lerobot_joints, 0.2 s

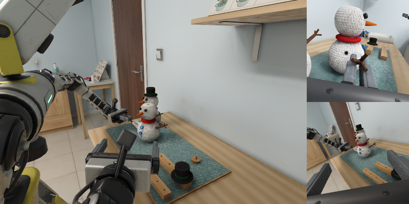R joints -19 24 37 143 -67 76 -41, 285 -179 270, 41 91 -7, 91 -41 -5, 110. L joints 68 72 -121 69 31 83 -147, 412 364 101, 43 -90 6, -90 -43 -9, 8. Torso joints 385. Base. Camera 205 -544 498, 35 89 -31, 93 -37 -2
{"right_j1.pos": -19.0, "right_j2.pos": 23.8, "right_j3.pos": 37.0, "right_j4.pos": 143.4, "right_j5.pos": -66.7, "right_j6.pos": 75.5, "right_j7.pos": -41.3, "right_grip.pos": 100, "left_j1.pos": 67.6, "left_j2.pos": 72.4, "left_j3.pos": -121.4, "left_j4.pos": 68.6, "left_j5.pos": 31.2, "left_j6.pos": 83.3, "left_j7.pos": -147.4, "left_grip.pos": 7, "t1.pos": 385.2, "forward.pos": 0.0, "left.pos": 0.0, "turn_left.pos": 0.0}

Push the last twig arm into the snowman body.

{"right_j1.pos": -19.0, "right_j2.pos": 23.8, "right_j3.pos": 36.9, "right_j4.pos": 143.4, "right_j5.pos": -66.7, "right_j6.pos": 75.5, "right_j7.pos": -41.3, "right_grip.pos": 100, "left_j1.pos": 69.2, "left_j2.pos": 72.1, "left_j3.pos": -120.5, "left_j4.pos": 67.7, "left_j5.pos": 30.7, "left_j6.pos": 82.8, "left_j7.pos": -144.2, "left_grip.pos": 0, "t1.pos": 385.2, "forward.pos": 0.1, "left.pos": 0.0, "turn_left.pos": 0.0}
